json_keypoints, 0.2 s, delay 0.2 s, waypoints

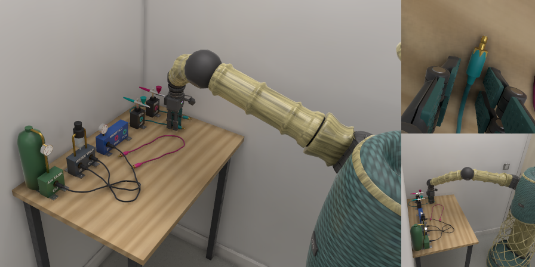R 670 -805 868, 0 0 -100, 21 98 0, 30. Base. Camera 478 685 1856, 4 -82 -57, -99 -11 9
{"arm": {"points": [670.2, -804.7, 988.4, 664.9, -829.3, 868.4, 675.6, -780.2, 868.4]}, "base": [0.0, 0.0, 0.000]}

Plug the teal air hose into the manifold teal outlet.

{"arm": {"points": [670.4, -805.7, 985.1, 664.8, -830.0, 865.0, 675.5, -780.8, 865.1]}, "base": [0.1, 0.0, 0.001]}
